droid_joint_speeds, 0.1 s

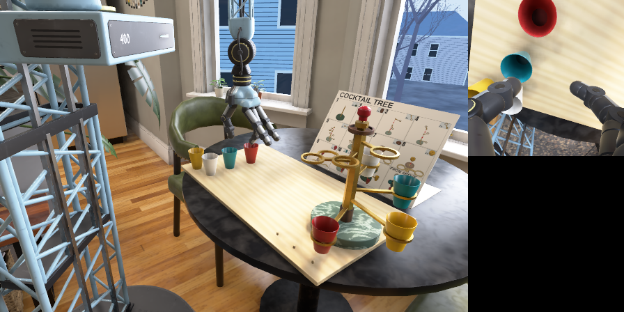R joints -57 53 -3 125 58 2 28, 355 414 150, 0 -2 -100, 87 -50 1, 66, tips 0 -46 176, 30 122 159, 0 43 178, -30 125 157. Torso joints 737. Base. Camera 451 -564 513, -11 91 -41, 99 12 -1

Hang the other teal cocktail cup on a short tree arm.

[-0.05, 0.07, 0.15, 0.00, 0.03, -0.13, 0.11, 0.56, 0.000, 0.000, 0.000, 0.000, 0.000, 0.000, 0.000, 0.000, 0.000, 0.000, 0.000, 0.000, 0.000, 0.000, 0.000, 0.00]
